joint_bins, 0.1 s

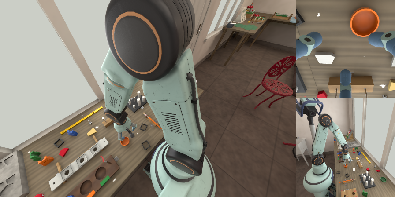R joints -16 12 140 -6 22 -36, 288 84 111, 1 -1 -100, 54 84 0, 71, tips 0 -44 146, 37 21 146, -38 22 147. Torso joints 298. Base. Camera 24 155 725, 44 -45 -78, -72 -70 0

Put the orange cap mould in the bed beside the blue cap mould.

121 131 129 125 124 136 127 128 128 128 128 128 128 128 128 128 128 128 128 128
